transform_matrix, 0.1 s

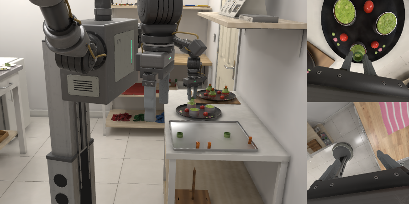R 386 -507 1302, 0 0 -100, 0 -100 0, 110. L 302 716 959, 0 0 -100, -70 -71 0, 30. Base. Camera 541 -1146 1521, -24 92 -30, 97 25 2
right matrix: 1.000 0.000 0.000 0.386 0.000 -1.000 0.000 -0.507 0.000 0.000 -1.000 1.302; gripper: 0.110
left matrix: 0.714 -0.700 0.002 0.302 -0.700 -0.714 0.003 0.716 -0.001 -0.003 -1.000 0.959; gripper: 0.030
base: 0.000 0.000 0.000

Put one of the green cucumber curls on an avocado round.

left matrix: 0.714 -0.700 0.002 0.302 -0.700 -0.714 0.001 0.716 0.001 -0.002 -1.000 0.951; gripper: 0.029
